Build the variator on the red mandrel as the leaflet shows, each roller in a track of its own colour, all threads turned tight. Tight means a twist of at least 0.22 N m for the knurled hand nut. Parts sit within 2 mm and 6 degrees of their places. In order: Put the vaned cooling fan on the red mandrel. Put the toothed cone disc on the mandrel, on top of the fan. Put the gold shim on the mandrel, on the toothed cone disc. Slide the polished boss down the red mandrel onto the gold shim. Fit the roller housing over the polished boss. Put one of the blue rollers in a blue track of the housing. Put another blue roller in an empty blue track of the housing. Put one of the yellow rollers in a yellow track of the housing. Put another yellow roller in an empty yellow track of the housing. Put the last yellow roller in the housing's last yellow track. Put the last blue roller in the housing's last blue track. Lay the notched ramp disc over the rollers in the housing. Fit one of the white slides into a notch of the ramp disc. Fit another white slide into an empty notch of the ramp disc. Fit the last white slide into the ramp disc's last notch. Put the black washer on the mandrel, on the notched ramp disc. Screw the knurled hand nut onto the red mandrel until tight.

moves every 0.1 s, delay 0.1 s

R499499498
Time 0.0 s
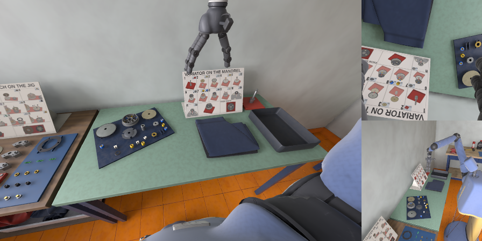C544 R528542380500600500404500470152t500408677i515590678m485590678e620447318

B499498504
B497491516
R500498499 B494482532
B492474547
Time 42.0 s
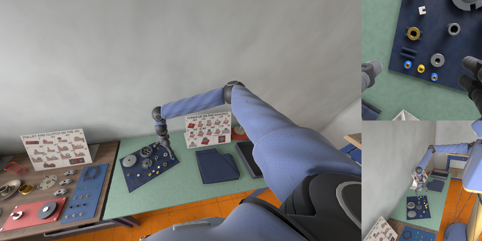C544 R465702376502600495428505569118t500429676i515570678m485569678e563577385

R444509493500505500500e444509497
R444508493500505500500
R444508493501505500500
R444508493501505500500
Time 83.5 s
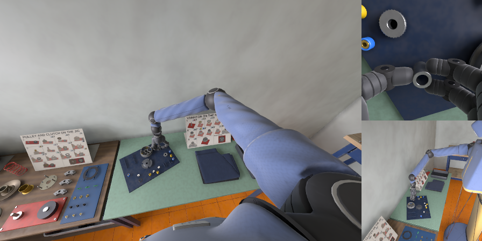C544 R453725399500600500401500487013t500478658i515514660m485514660e546587383

R499481499t500505498i500495497m500495497e499488503
R499487499t500506498i500494497m500494497e498492502
hold
Rt500507498i500493497m500493497
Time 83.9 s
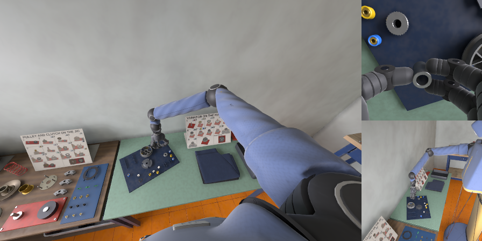C544 R453719399500600500401500487013t500479658i515514660m485514660e547582385

hold
hold
R504489498
R512481496
R528478494500499500500
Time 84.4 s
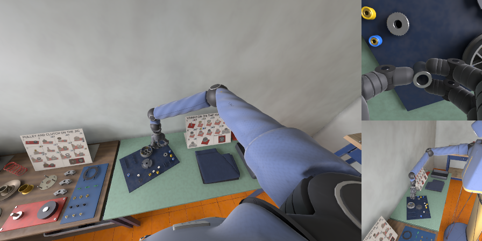C544 R453718399500600500401500487012t500479658i515514660m485514661e548582385

R542481491
R552481490499499501500e553484500
R554482489499499501500
R555482490
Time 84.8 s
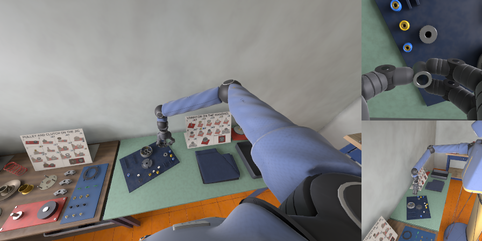C544 R469710396499600500401499486012t500479658i515514660m485514661e566575386

R553482490499499500500
R553482491499498500500e555486489
R554483491e554485487
R555485493499499500500e554486484
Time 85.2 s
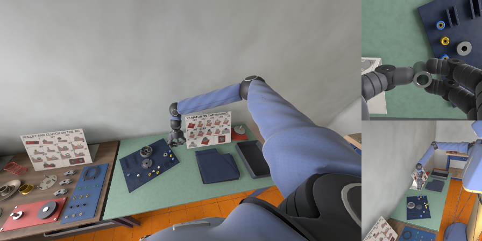C544 R492703393498600500401498484012t500479658i515514660m485514661e590569382

R556487495499499500500e553489481
R558488498499499500500e554489478
R557490499499498500500e552490476
R556492501e551491474
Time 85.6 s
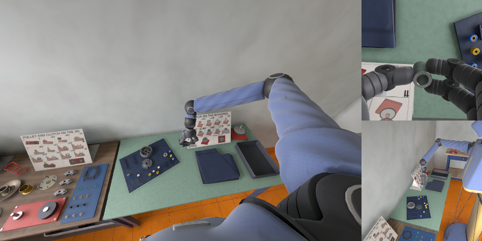C544 R515698391497600499402497482012t500479658i515514660m485514661e612564375

R556493503500499500500e549491472
R558495504500499500500e545493471
R558496505499499500500e543494470
R557497506499499500500m500492496e541496469
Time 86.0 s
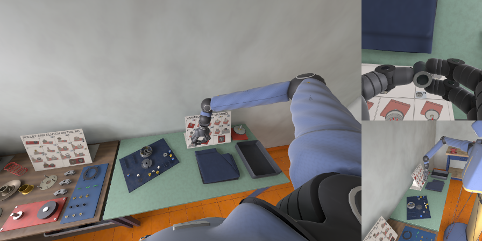C544 R538695393496600499402496480012t500479658i515514660m485514661e633560363

R557497507500499500500e539496468
R556497507500499500500e534495470
R558497508500499500500e532494470
R557497507500499500500
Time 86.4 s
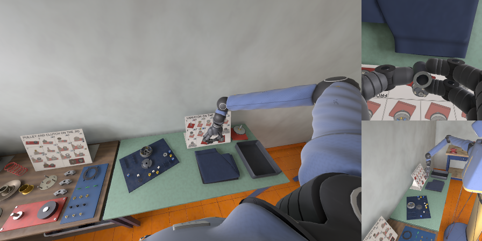C544 R562695396496600498402495479012t500479658i515514660m485514661e649557350

R558497507500499500500
R557497506500499500500
R556497506500499500500e521497474
R557497507500498500500e518496477
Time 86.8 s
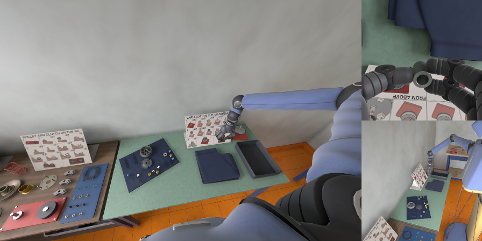C544 R586694400495600498403494477012t500479658i515514660m485514661e661556337

R555497508e515497480
R556497511500499500500e513499481
R555496515500499500500
R551497522500499500500
